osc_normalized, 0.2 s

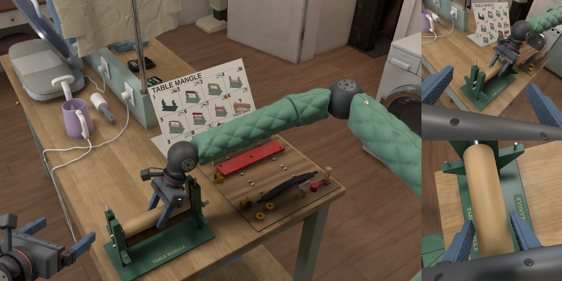R 751 214 123, 3 49 -87, 100 -5 0, 53. L 629 471 365, 53 -76 -37, -82 -58 0, 110. Base. Camera 1 536 1032, 64 -45 -62, -58 -81 -1

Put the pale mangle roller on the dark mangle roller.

[0.000, 0.000, 0.000, 0.000, 0.000, 0.000, -0.06, -0.002, 0.000, 0.001, 0.000, 0.000, 0.000, -1.00, 0.000, 0.000, 0.000]
